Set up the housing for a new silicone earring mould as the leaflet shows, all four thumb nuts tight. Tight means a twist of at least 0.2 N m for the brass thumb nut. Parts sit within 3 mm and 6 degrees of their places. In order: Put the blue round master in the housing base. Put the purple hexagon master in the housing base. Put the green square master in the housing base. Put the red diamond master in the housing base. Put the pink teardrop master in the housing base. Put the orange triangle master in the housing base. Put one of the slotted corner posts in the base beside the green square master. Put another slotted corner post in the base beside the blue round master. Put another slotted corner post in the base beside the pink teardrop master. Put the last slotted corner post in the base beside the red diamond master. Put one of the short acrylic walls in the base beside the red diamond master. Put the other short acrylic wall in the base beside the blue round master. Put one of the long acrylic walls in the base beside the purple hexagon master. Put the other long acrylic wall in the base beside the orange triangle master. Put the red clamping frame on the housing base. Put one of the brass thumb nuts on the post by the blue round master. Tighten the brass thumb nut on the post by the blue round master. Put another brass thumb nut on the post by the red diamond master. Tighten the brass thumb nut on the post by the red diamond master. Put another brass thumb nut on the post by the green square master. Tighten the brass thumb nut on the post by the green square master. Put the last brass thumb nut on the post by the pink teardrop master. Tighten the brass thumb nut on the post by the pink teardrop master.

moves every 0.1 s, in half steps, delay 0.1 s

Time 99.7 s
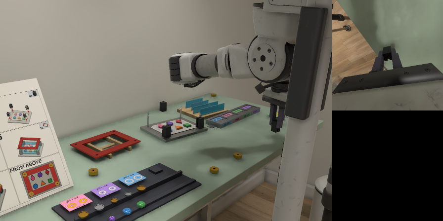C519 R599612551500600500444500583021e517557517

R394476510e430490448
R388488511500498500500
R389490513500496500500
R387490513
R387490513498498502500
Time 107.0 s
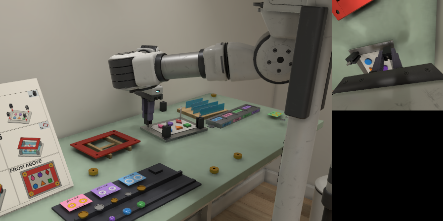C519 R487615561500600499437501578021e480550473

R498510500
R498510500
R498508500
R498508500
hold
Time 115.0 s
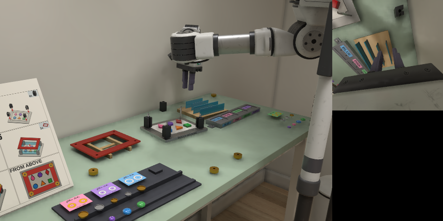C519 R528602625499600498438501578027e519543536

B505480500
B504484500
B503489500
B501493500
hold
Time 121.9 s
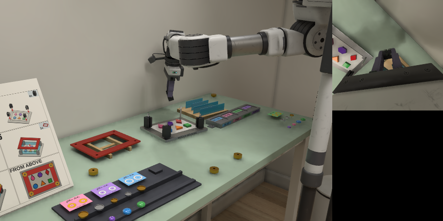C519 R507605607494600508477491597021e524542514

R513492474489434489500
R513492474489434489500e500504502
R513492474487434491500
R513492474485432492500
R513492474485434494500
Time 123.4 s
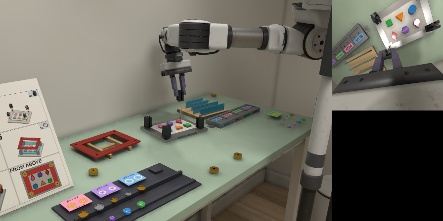C519 R518598587520595475412506452021e523531514

R503526492492482501500
R500522498
R500514500
hold
R500502500500500500500
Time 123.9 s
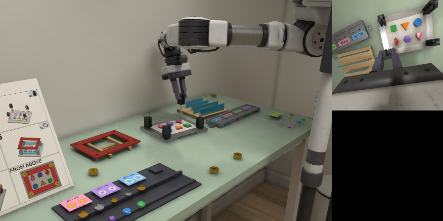C519 R519602585523593472422501438021e523531515

hold
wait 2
R500500502
R500502504
R500504504
R500506504
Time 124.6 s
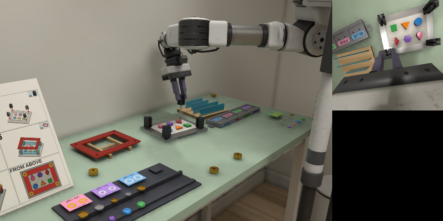C519 R519602585523593472422501438021e523531515

R500506502
R500506500
R500506500
R500506500
R500506500498500500500
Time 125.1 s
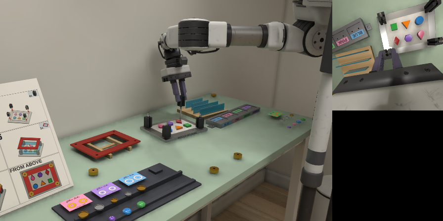C519 R519604586523593472422501438021e523532516

R500508502496500500500
R500508502494500501500
R500508504494500501500
R500508504
R500508502
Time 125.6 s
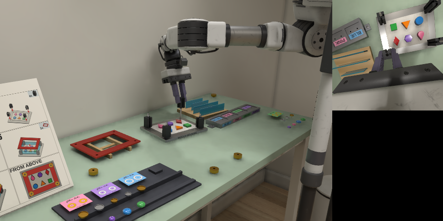C519 R519605586523592468422498438021e522532519

R500510502
R500510502
R500510502
R500510502504500500500
R500510500508500499500
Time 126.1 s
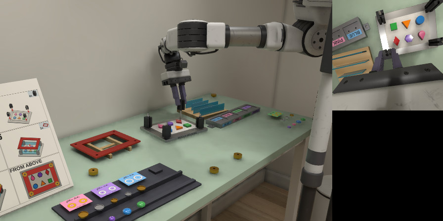C519 R519608586523592467422497438021e522533519

R500512500508500499500
R500512500506500499500
R500512500
R500512502
R500512502
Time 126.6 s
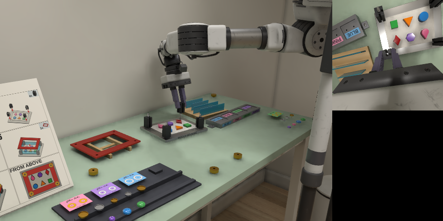C519 R519610585523593472422501438021e523535516

R500512502
R500512502
R500512502
R500512502
R500512502
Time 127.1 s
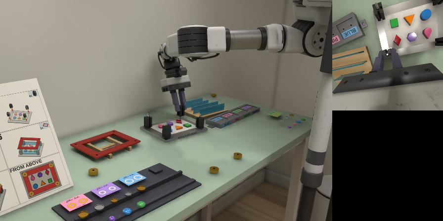C519 R519614585523593471422500438021e523537517

R500512502
R500510502
R500510502
R500508502
R500508502
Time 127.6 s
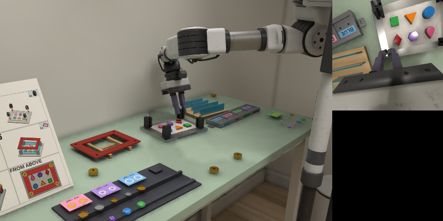C519 R519616585523593471422500438021e523538517

R500506502
hold
hold
hold
R500500500500500500500
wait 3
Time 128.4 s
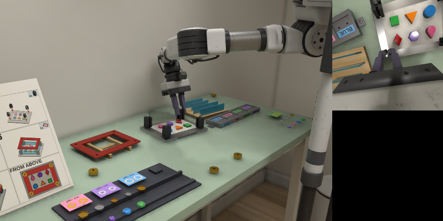C519 R519617585523593471422500438021e523538517

R500500500500500500510
R500500500500500500506
hold
hold
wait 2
R500496500
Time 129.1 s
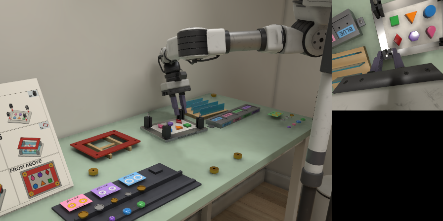C519 R519617585523593471422500438027e523538517

R500484502
R500470502
R500454500
R502444502502502500500
R505446509504510500500
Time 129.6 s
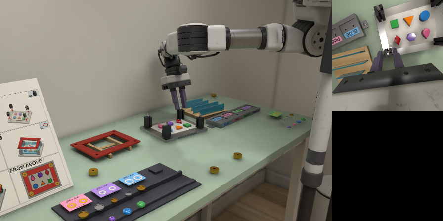C519 R519610586523593472422500438027e523535517

R512460517508522497493
R520480530513536494500
R525496539519546494500
R530502549522556496500
R532502555524564495500
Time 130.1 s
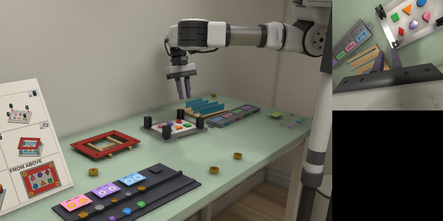C519 R524603593518595477407509464020e522532518

R533502557524566497500
R532502555522566499500
R534502554520568500500
R532502555520568502500
R532502555519568504500e499512530
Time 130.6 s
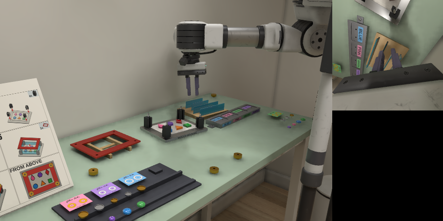C519 R533603609508599489406511533020e522534526

R532500555517566504500e502512532
R532500553515564506500
R527506545513554507500
R517520528507534505500
R508526513504516502500
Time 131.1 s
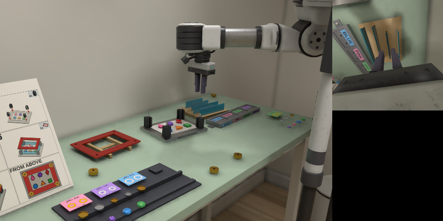C519 R540604621500600499432501574020e522536533

R502520504502506500500
R500510500
R500504500
hold
hold
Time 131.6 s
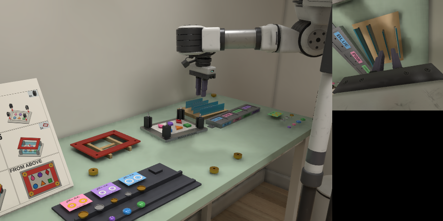C519 R541608622500600500436500577020e522538535

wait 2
R500516496
R497532494
R498538496500500498500
R498534498
R500530500
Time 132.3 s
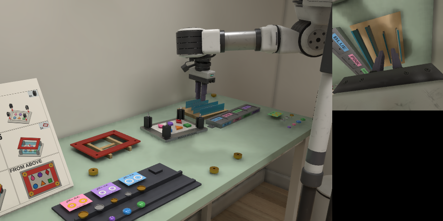C519 R540613621501600500436500577020e522540534

R500524500
R500514500
hold
hold
R500500500500500500480
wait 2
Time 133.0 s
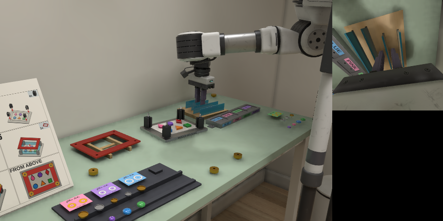C519 R540618621501600500436500577020e522543534

hold
hold
hold
hold
hold
R500480500
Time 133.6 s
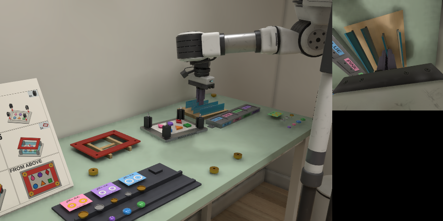C519 R540618621501600500436501577003e522543534

R500458498
R499436492500492500500
R496428482500484500500
R492442467500470500500e498474462
R487462453500454500500e502488449
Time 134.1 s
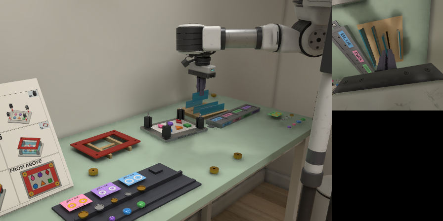C519 R540605618500600501430500571003e522537532

R481478442498442500500
R480486434498434500500
R482494428500432500500
R480492428500430500500
R478490428500430500500
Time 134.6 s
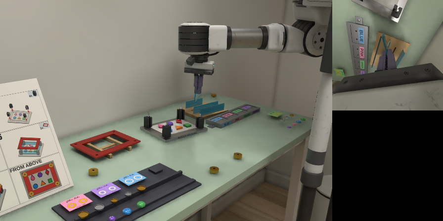C519 R535600602500600500403500522003e523534515

R478490430500430500500
R480492430500432500500e524502427
R480492430500432498500
R480492432500434498500
R483494438498440500500
